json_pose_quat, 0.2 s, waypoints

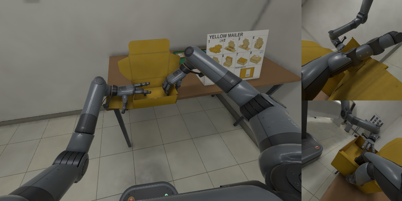R 606 -197 776, -1 1 -100, -15 99 1, 20, tips 20 37 125, 26 75 126, 6 73 125, -15 70 121. L 600 7 744, 11 -57 -81, 3 82 -57, 96, tips 123 0 32, 33 -138 101, 6 -89 130, -22 -149 91. Base. Head -7 49. Camera 123 -9 1259, 66 -8 -75, -12 -99 0
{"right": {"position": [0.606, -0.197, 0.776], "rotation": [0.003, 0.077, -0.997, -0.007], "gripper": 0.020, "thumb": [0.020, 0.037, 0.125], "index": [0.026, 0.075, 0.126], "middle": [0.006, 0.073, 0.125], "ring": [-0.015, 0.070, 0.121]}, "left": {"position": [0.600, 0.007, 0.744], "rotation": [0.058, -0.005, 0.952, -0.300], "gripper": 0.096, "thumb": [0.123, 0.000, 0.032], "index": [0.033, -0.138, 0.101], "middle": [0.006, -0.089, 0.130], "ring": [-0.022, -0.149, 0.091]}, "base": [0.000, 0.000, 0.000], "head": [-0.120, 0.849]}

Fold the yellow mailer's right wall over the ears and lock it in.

{"right": {"position": [0.609, -0.197, 0.772], "rotation": [0.010, 0.077, -0.993, -0.084], "gripper": 0.004, "thumb": [0.022, 0.077, 0.104], "index": [0.024, 0.046, 0.117], "middle": [0.006, 0.061, 0.121], "ring": [-0.015, 0.066, 0.120]}, "left": {"position": [0.600, 0.008, 0.727], "rotation": [0.051, -0.006, 0.957, -0.287], "gripper": 0.082, "middle": [0.006, -0.075, 0.129], "ring": [-0.023, -0.150, 0.089]}}
